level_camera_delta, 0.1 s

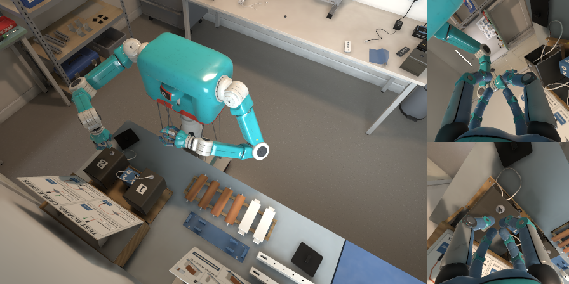R -499 1089 651, -1 100 -1, 85 1 -53, 15, tips 0 -17 122, 12 0 120, 0 11 121, -12 0 121. L -222 1052 694, -93 7 37, 13 98 14, 29, tips 0 21 123, 22 0 123, 0 -21 123, -22 0 123. Base. Camera 1337, 1 85 53, 100 -2 0

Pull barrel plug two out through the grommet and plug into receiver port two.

R499499499501500498509t500497501i507500503m500507503r493500503 L500500500500500500501t500500500i500500500m500499500r499500500
